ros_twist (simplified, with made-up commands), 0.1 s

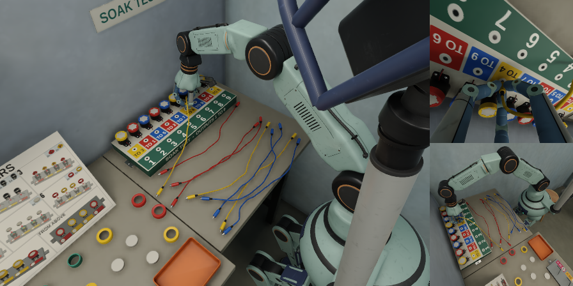R 620 -59 60, 8 15 -98, -1 99 15, 4, tips 0 -8 145, 9 7 144, -9 6 144. Base. Camera -1 489 781, 43 -49 -76, -77 -64 -3

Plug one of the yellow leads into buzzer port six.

twist: {linear: {x: 0.000, y: 0.000, z: 0.000}, angular: {x: 0.00, y: 0.00, z: 0.00}}
gripper: {position: 0.023}
thumb: {thumb_x: 0.000, thumb_y: 0.000, thumb_z: 0.000}
index: {index_x: 0.000, index_y: 0.000, index_z: 0.000}
middle: {middle_x: 0.000, middle_y: 0.000, middle_z: 0.000}
cmd_vel: {linear: {x: 0.000, y: 0.000}, angular: {z: 0.00}}
